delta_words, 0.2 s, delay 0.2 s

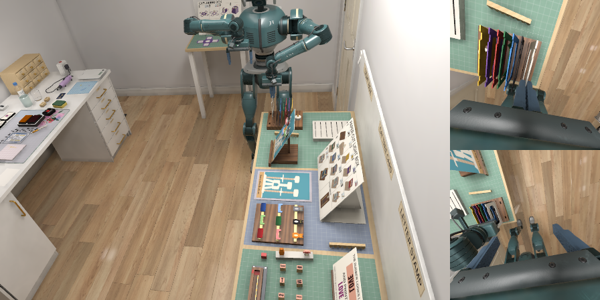R -31 876 1765, 0 100 0, -98 0 17, 110. L 137 1106 1744, 0 100 -5, -99 0 17, 2. Base. Camera 1283, -9 65 76, 99 13 0

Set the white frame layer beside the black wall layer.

R right 0 L down 18 tipnear 1 open 1 B500500500
